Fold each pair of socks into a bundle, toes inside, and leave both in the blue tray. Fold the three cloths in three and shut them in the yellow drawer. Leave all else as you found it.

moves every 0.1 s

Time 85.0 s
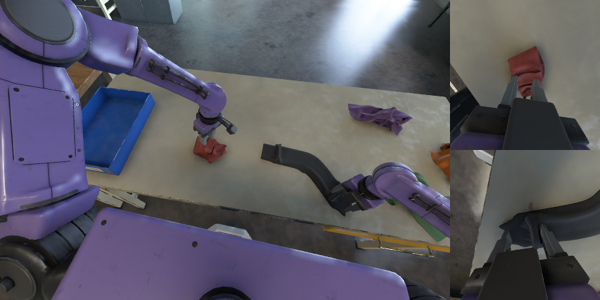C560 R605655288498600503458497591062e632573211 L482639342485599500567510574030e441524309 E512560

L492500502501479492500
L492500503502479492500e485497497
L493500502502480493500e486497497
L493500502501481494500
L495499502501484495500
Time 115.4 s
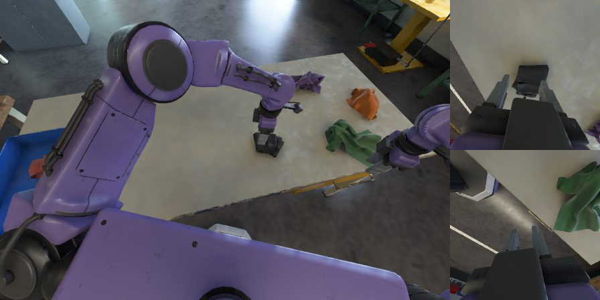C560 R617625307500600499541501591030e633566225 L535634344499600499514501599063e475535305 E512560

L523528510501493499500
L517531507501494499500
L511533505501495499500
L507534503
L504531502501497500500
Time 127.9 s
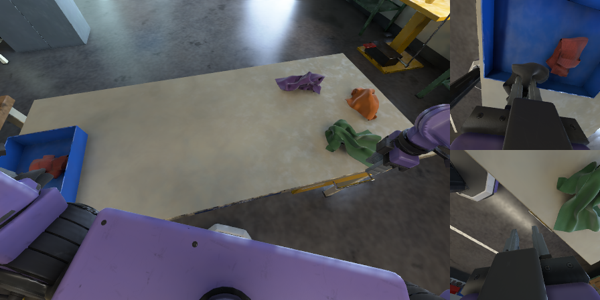C560 R617625307500600499541501591030e634566225 L345622292501600501474500597015e406511282 E512560

L458510474e476526515
L468517480500498501500
L477525485
L485540490
L490553493
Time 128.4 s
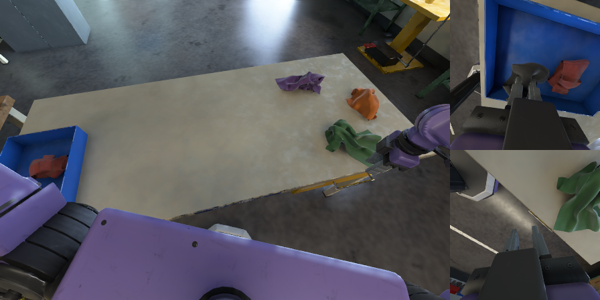C560 R617625307500600499541501591030e633566225 L331631284500600500472500596015e397521285 E512560

L494558496
L497555498
L499545500
L501534500
L501521500
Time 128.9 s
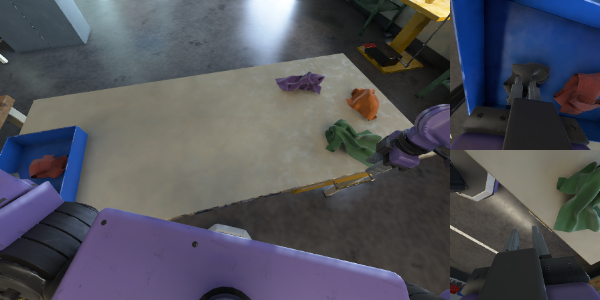C560 R617625307500600499541501591030e634567225 L330649283500600500472500596015e387532285 E512560

hold
hold
L500502500500499500500
hold
hold
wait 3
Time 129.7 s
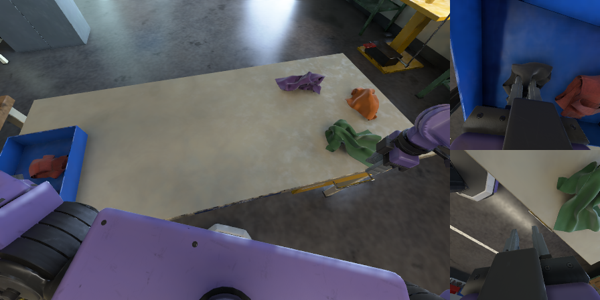C560 R617625307500600499541501591030e633566225 L330651283500600501471499596015e386533285 E512560

L500502500500500500540
L500503500500500500540
L500503500500500500540
L500500500500500500518
L500489500
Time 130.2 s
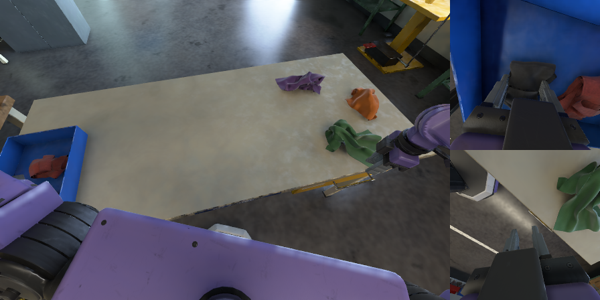C560 R617625307500600499541501591030e634566225 L331652283500600501471499596066e386534284 E512560

L500476500
L500461501
L499451504499500500500
L494449510
L490453517
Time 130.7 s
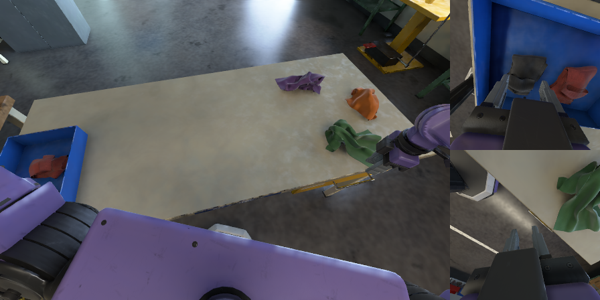C560 R617625307500600499541501591030e633566225 L330637285499600500471500596066e391526285 E512560

L487462521
L487472520
L491483515
hold
hold
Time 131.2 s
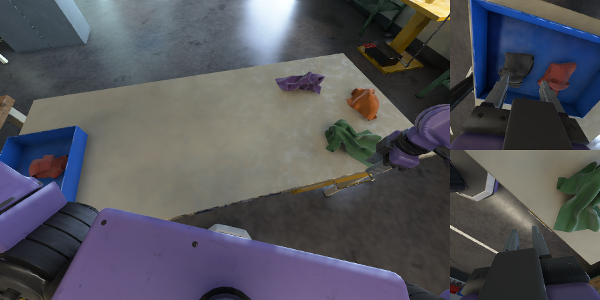C560 R617625307500600499541501591030e634566225 L326628291500600500471500596066e395524287 E512560

hold
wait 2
E494499
E476497
E450494
E418490
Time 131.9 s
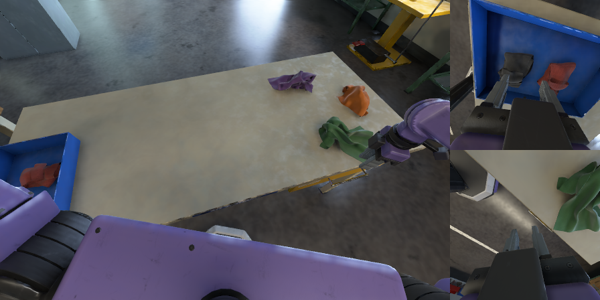C560 R611625315500600499534501594030e634567234 L322628278500600500464500593066e391524279 E507560

E388487
E362484
E343481
E331480
E328479
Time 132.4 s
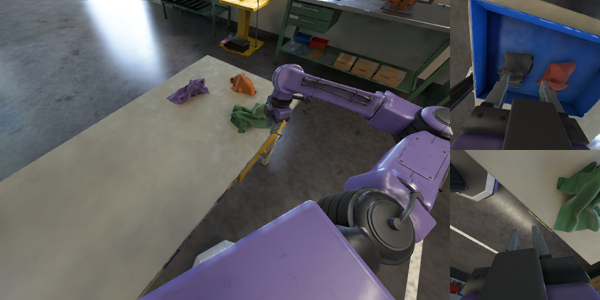C555 R534626366501600500466501594030e602568318 L334629153500600500413500549066e387526197 E468555

E332480
E345482
E365484
E392487
E423491
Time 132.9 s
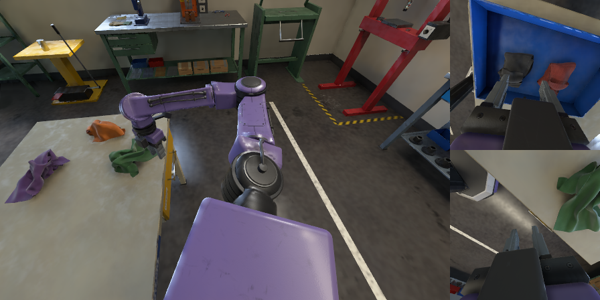C550 R435628353501600500412501548030e518570363 L428631061500600500402500479066e438528130 E426550

hold
hold
hold
hold
hold
hold
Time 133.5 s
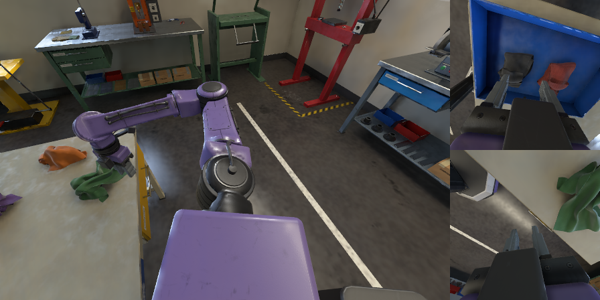C549 R412629337501600500404501529030e491570364 L465631050500600500409500459066e460528119 E414549

hold
R500500498500500501506 L493498504500504500492
R500500495500499502500 L485496508500508500500
R501500491501498503500 L473492515500515500492
R501500488501497505500 L464490522500520500500
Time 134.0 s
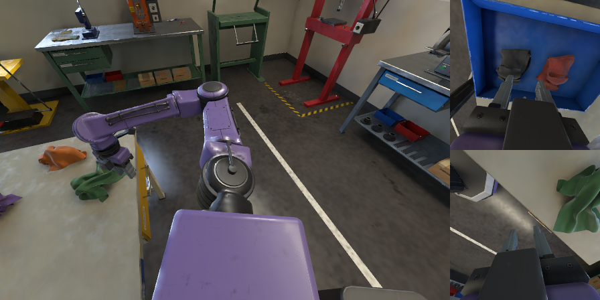C549 R411629336499600500404499528036e491570364 L461630052500600500406500465049e459527121 E414549

R501500486501497505500 L458489527500523500500
R501500484501497506500 L456489530500525500500
R501500484501497506500 L457489531501526500500
R501500483501497506500 L459490532501526500500
R501499484501497506500 L460492533501526501500
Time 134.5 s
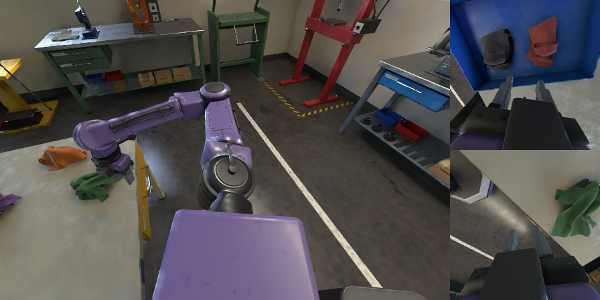C549 R412629329491600502403491524036e493571364 L444626064500600500400500500049e455521129 E414549

R501499484501497506500 L461494534500526501500e492489524
R501499484500497506500 L463496536500526501500
R501500484500497506500 L464497537500526500500
R501500484500497506500 L466499538501526500500
R501500484501497506500 L467499539501526500500
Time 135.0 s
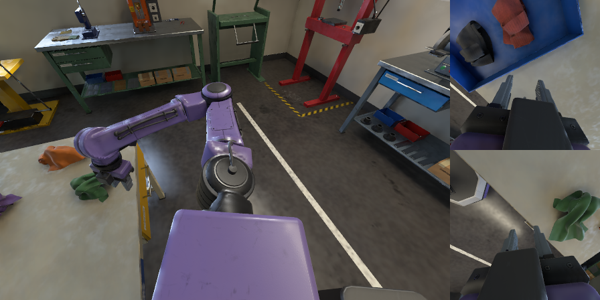C549 R412628324484599502403484520036e494571364 L431625076500600500405500531049e453517138 E414549

R501500483501497506500 L469500540500525500500
R502499483501497506500 L471500542500525500500
R501499483501497506500 L473500544500525500500
R501499484501497506500 L474499546500526500500
R501499484501497506500 L476500547501526500500
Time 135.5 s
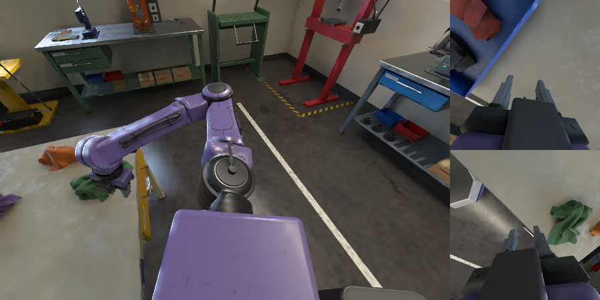C549 R413628318476597503404476516036e494571364 L420625092500600500421500561049e452514146 E414549

R501500483501497506500 L477500548500526500500
R501500483501497506500 L479500549501526500500
R501500483501497506500 L481500551500526500500
R502499484501497506500 L483499552501526500500
R502499484501497506500 L484499553500526500500
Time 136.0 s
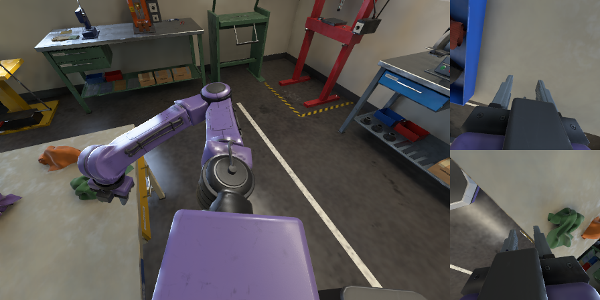C549 R413628311467594504406467511036e494571364 L411625113500600500449500586049e453511155 E414549

R502499484500497506500 L486499554500526500500
R501499483500497506500 L487500555500525500500
R501500484501497506500 L489500554501524500500
R501500485501497505500 L491500550501522500500
R501500488501498505500 L494500542501519500500
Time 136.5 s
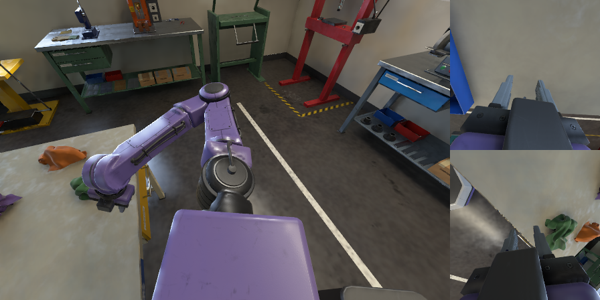C549 R413628305460592503409460507036e493571364 L406624133500600500479500598049e455508162 E414549

R500499491 L495500533501515500500
R500499494500499502500 L497500521
R500499497500499501500
L499500504500502500500
hold
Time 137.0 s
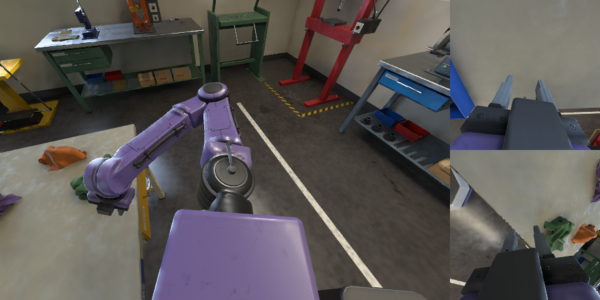C549 R413628303458591503409458506036e492571364 L405624140500600500489500599049e456507165 E414549

hold
hold
B500500501
L500500500 B499500506
B499500512
B498500519
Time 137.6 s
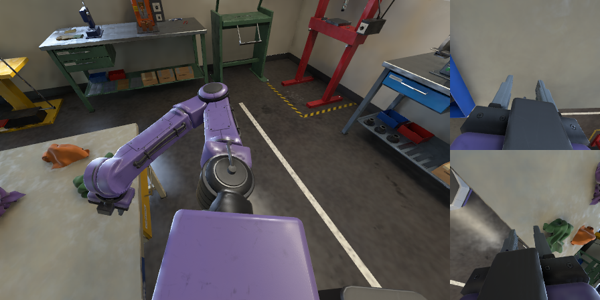C549 R413628303458591503409458506036e493571364 L405624140500600500489500599049e456507166 E414549

B498500526
R500500499 L501500499 B497500533
B496500539
B495500544
R500500499 B495500550
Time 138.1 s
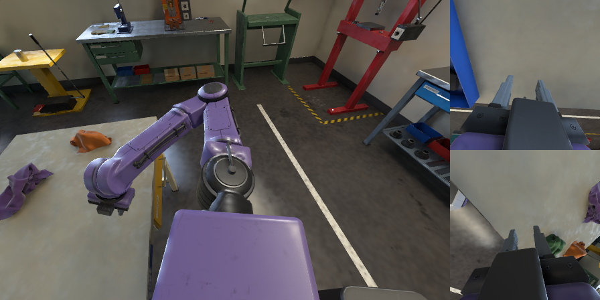C549 R413628303458591503409458506036e494571364 L406624140500600500489500599049e455507166 E414549

B495500555
L500500499 B494500561
B493500565
L501500499 B493500570
R500499499 B493499574
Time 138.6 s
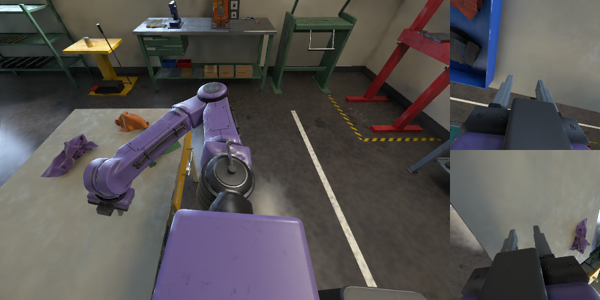C549 R413628302458591503409458506036e492571364 L406624140500600500489500599049e456507165 E414549

B492499579
B492499581
B492499583
B492499586
L501500500500499500500 B491499588
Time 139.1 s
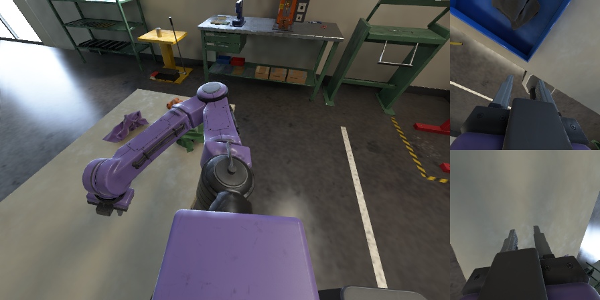C549 R413628302458591503409458506036e495571364 L406624140500600500489500599049e454507167 E414549

B491499589
B491499590
B491499591
B491499591
B491499590
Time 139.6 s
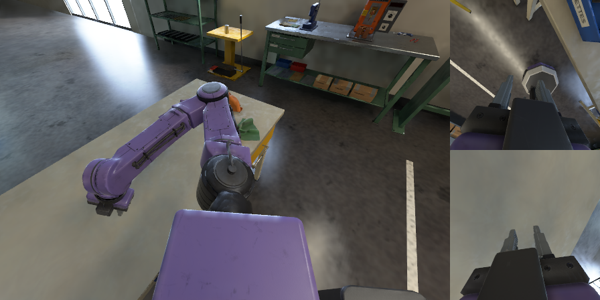C549 R413628302458591503409458506036e491571364 L406625140500600500488500599049e456507165 E414549

B491499589
B491499587
L500499500 B492499585
B492499583
B492499580
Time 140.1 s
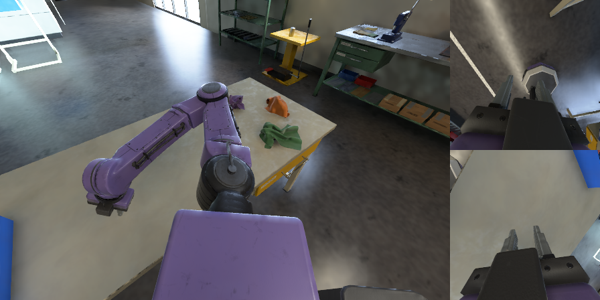C549 R413628302458591503409458506036e491571364 L406624140500600500488500599049e456507165 E414549

B492499576
B493499572
B494499569
B494499564
B494499559
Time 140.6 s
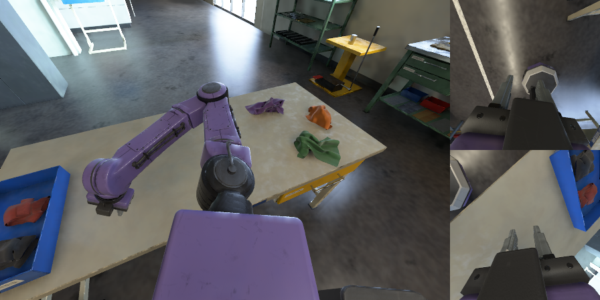C549 R413628302458591503409458506036e494571364 L406624140500600500488500599049e455507166 E414549

R501500501 L500500501 B495499553
L500500501 B496499548
B496499542
B496499536
B497499529
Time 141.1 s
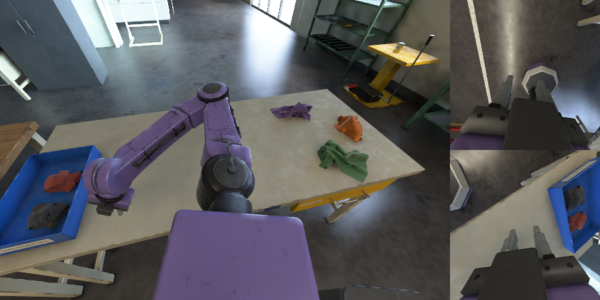C549 R413628303458591503409458506036e493571364 L406624140500600500488500599049e455507166 E414549

B498499523
L500500501500501500500 B499499517
R500500501 L499500501 B500499510
B499499504
B495499501
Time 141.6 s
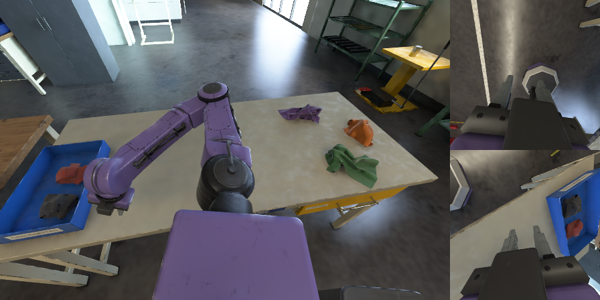C549 R413628303458591503409458506036e492571364 L406625140500600500489500599049e456507165 E414549

B487499500
B479499498
B470500495
B462500493
B454500493
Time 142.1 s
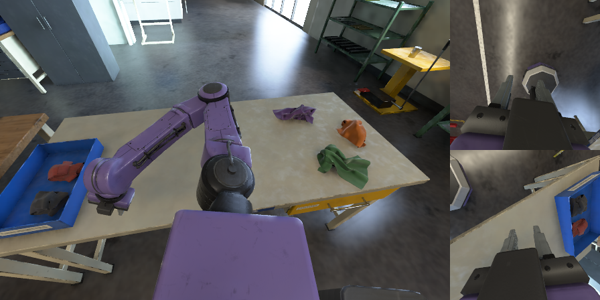C549 R414628303458591503409458506036e490571364 L406625140500600500489500599049e454507165 E414549

B448500494
B442501493
B437501494
L501499500 B432501495
B429501497
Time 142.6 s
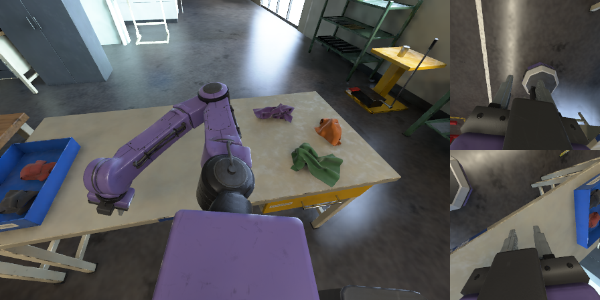C549 R414628303458591503409458506036e492571364 L406625140500600500489500599049e456507165 E414549

B426501496
B425502497
B424502498
B425501500
B426501502
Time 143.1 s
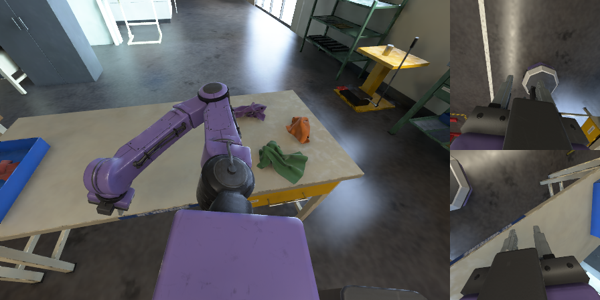C549 R413628303458591503410458506036e488571364 L405624140500600500489500599049e452507165 E414549

B429501502
B432501501
B437501502
B442501502
B448501502
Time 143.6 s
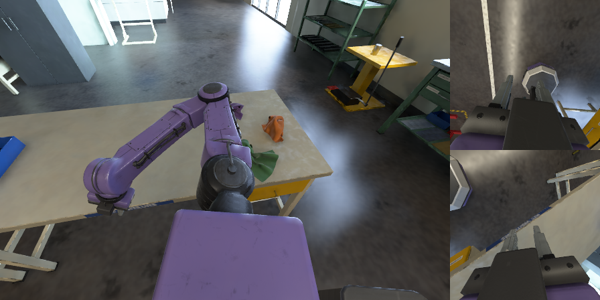C549 R413628303458591503410458506036e489571364 L405624140500600500489500599049e453507165 E414549

B454501502
B461501502
B469500503
B478500503
B486500501
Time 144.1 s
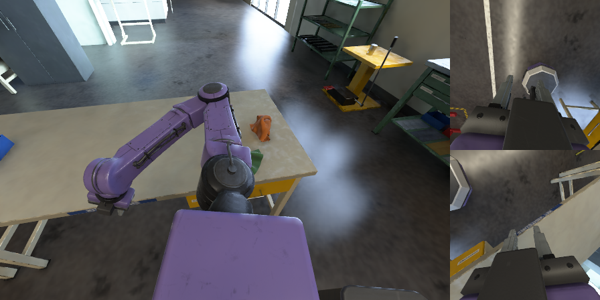C549 R413627303458591503410458506036e490571364 L405624140500600500489500599049e455507165 E414549

R498501500
B498501494
B499501486
B496501477
L501499501 B494501470
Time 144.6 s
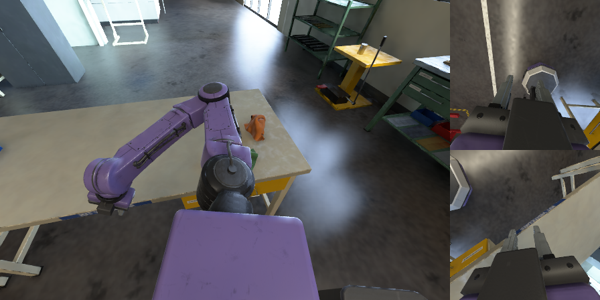C549 R414628303458591503409458506036e491571364 L406625140500600500489500599049e457507165 E414549

R502499501 B492501463
B491501455
R500500501 L499500501 B490501448
B489501442
B487501436
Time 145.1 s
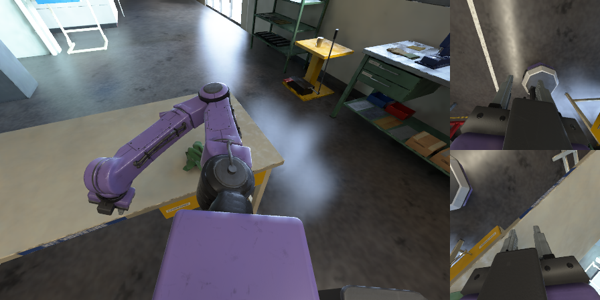C549 R414628303458591503409458506036e489571363 L405625141500600500489500599049e457507164 E414549

B486501430
B485502426
B484502422
R501500500 L500500500 B483502419
R501500500 B483502417
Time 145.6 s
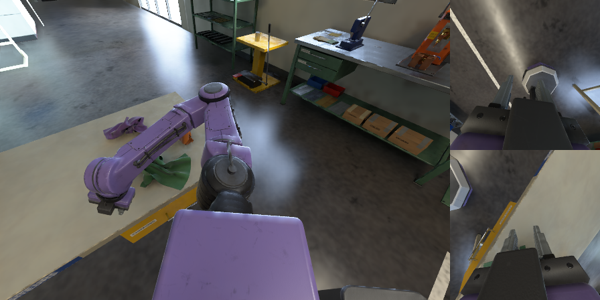C549 R414628303458591503409458506036e493571364 L405624141500600500489500599049e456507165 E414549

B483502414
B483502413
L500500500 B483502413
B483502413
B483502415
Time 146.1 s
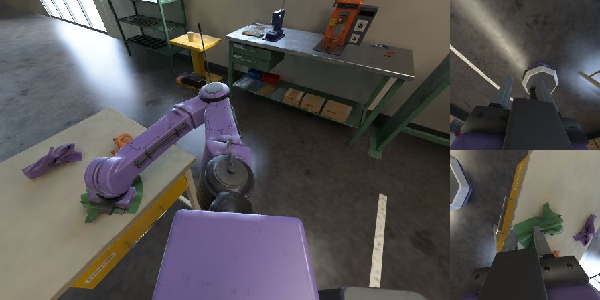C549 R414628303458591503409458506036e493571364 L405624141500600500489500599049e456507165 E414549

B483502417
B484502421
B485502424
B487502429
B488502434
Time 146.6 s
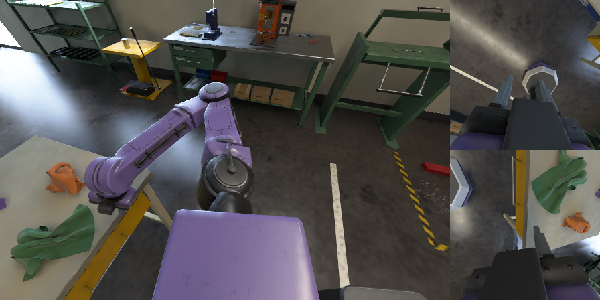C549 R414628303458591503410458506036e489571363 L405624141500600500489500599049e457507164 E414549

B489502440
B489502446
L501500499 B491502453
R500500499 B493502461
B494502469
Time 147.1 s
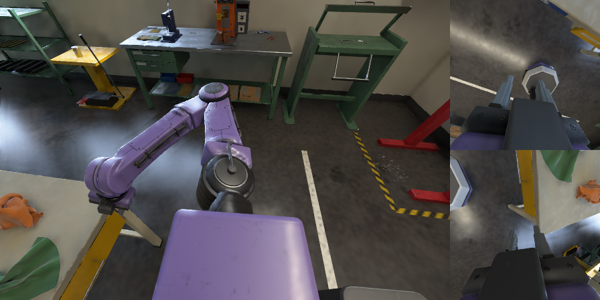C549 R413628303458591503410458506036e490571363 L405624140500600500489500599049e456507165 E414549

B496502476
R499500499 L500500499 B498502484
L501500499
hold
L500500499
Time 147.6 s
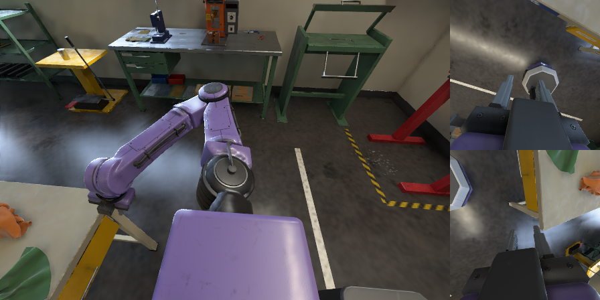C549 R414628303458591503409458506036e492571364 L406624140500600500489500599049e456507165 E414549

hold
hold
hold
hold
hold
B500500500 E501500
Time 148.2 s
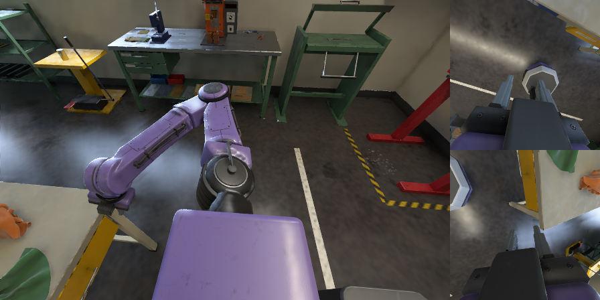C549 R413628303458591503409458506036e492571364 L405624140500600500489500599049e456507165 E414549

E514501
E538503
E570505
E603507
E630509
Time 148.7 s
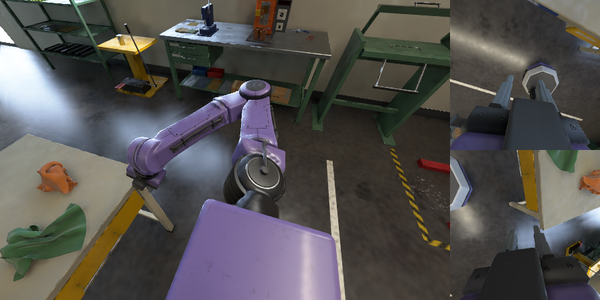C550 R432627320460591512413458526036e522571362 L388624164500600500512500599049e443507177 E427550

E651510
E662511
E663511
E655511
E637509
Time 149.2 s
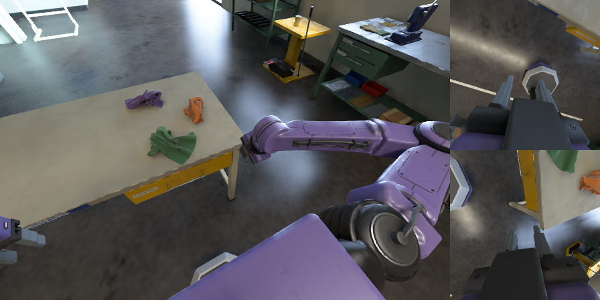C553 R526626341484591539465458584036e616570297 L377623275500600500584500554049e423506241 E478553

E611508
E577505
hold
hold
hold
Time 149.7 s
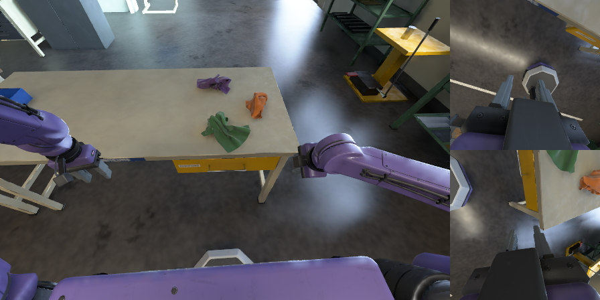C554 R561626326497591542494458591036e632569256 L399622313500600500597500523049e430505266 E497554

hold
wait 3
R493508504503500500500
R485518508506501500500
R472532514510502500500
R462542519513502500500
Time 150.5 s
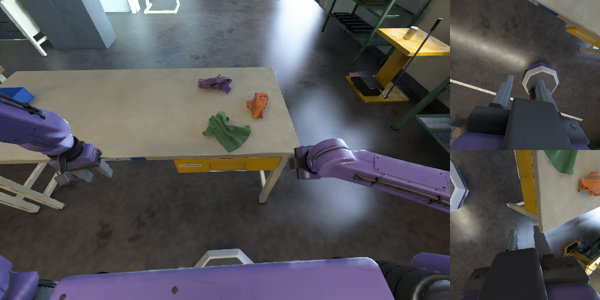C554 R558630328498589546495454589036e630569260 L399622313500600500597500523049e430505266 E497554

R454549522516502501500
R450552522517501501500
R447553520515501502500e457526566
R445553518513500502500e449533562
R443552516511500502500e446539554
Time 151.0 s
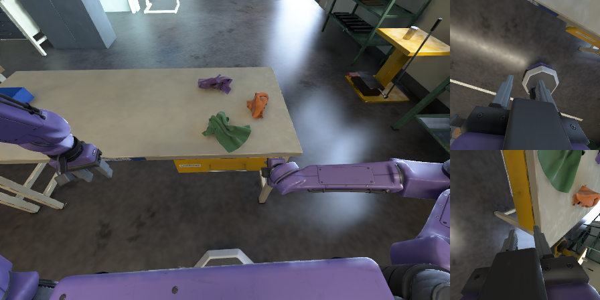C554 R543647335500579561497439579036e617575285 L399622313500600500597500523049e430505266 E497554

R443552516511499501500
R442551515510499501500
R442550514510499501500
R444547512509500501500
R448543511508500501500e442540514
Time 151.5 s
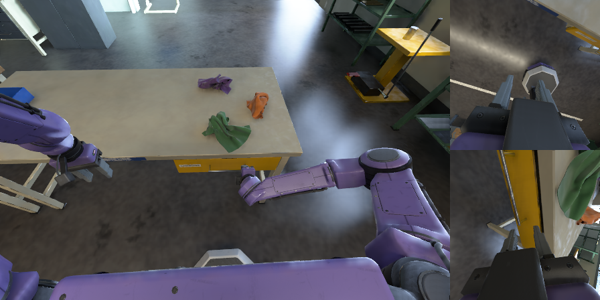C554 R519669342499570572498428570036e594590301 L399623313500600500597500523049e430505266 E497554

R456535508507500501500
R466527506506499501500
R478517503
hold
hold
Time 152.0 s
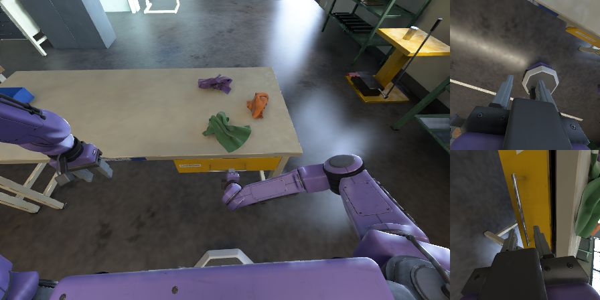C554 R507679345498564576498424564036e580600303 L399623313500600500597500523049e430505266 E497554

R498501500500500500500
hold
R500500500
hold
R501502502
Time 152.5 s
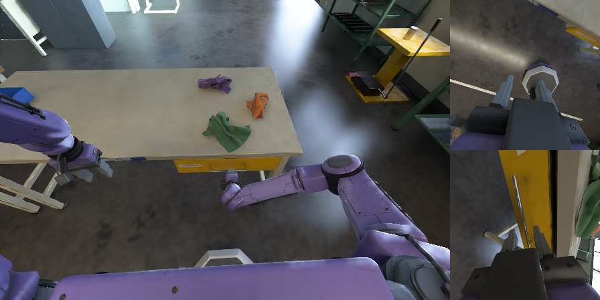C554 R506679345498564577498423564036e579600303 L399623313500600500597500523049e430505266 E497554

R500504503
R500505505
R500506505
R500506506
R500506505
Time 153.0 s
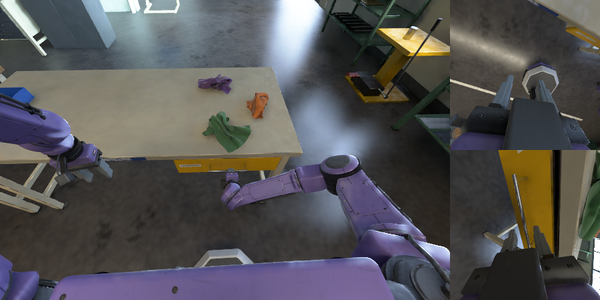C554 R506681347498564577498423564036e578601303 L399623313500600500597500523049e430505266 E497554

R500506505
R500506505
R500506505
R500506506
R500505506
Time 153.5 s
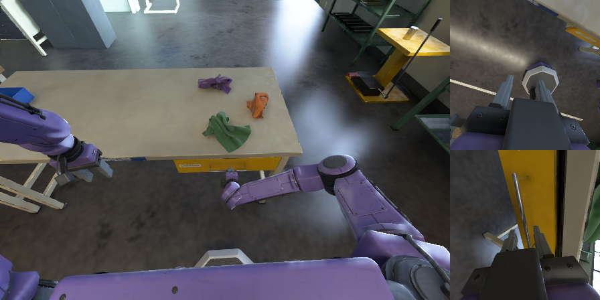C554 R506684349498564577498423564036e577601303 L399623313500600500597500523049e430505266 E497554

R500505506
R500505506
R500506506
R500506505
R500506506
